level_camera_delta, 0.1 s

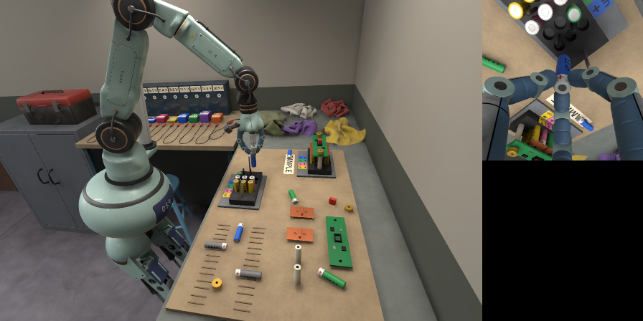R 1 447 839, 2 100 0, -10 0 100, 13, tips 0 -15 145, 13 7 146, -13 6 146. Base. Camera 1455, -5 50 87, 100 9 0

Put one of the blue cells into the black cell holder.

R476511497500523501487t500507497i489494494m511494494 B500500500
